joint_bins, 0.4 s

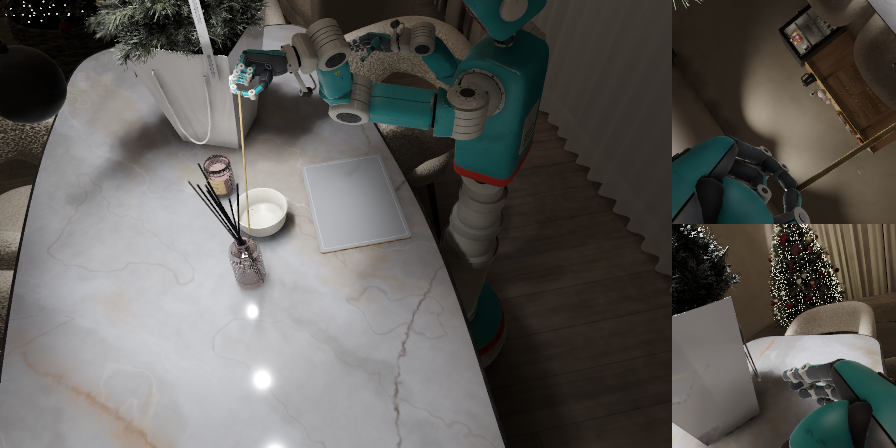R joints 35 17 -29 131 7 -75 103, 397 -12 240, 49 81 -32, 85 -52 -1, 63, tips 10 -8 81, 14 69 82, 3 70 83, -8 70 80, -19 69 68. L joints 94 23 31 93 -33 -80 -97, 295 493 464, -7 96 -26, -97 -12 -19, 0, tips 11 -25 72, 13 -34 74, 4 -29 42, -6 -26 38, -13 -25 36. Torso joints 312. Camera -197 946 933, 37 -52 -77, -83 -55 -2

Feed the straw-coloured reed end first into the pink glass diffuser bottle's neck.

128 128 128 128 128 128 128 255 128 128 128 128 128 128 128 128 128 128 128 128 128 128 128 132 136 133 112 134 137 130 2 128 128 128 128 128 128 128 128 128 128 128 128 128 128 128 128
